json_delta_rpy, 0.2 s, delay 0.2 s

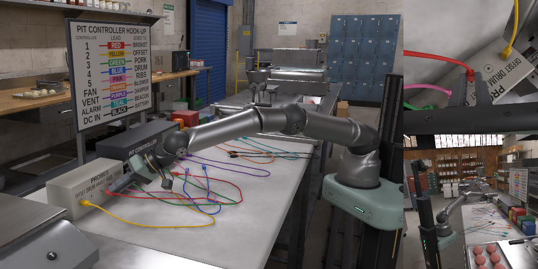R 932 -44 55, 77 -25 -58, 60 58 55, 12. Camera 1083 930 478, -38 -89 -26, -92 39 1

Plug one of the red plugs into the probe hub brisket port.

{"arm": {"position": {"x": 3.0, "y": -3.6, "z": -0.1}, "rotation": {"roll": -0.2, "pitch": -0.5, "yaw": -0.5}, "grip": 0.00}}
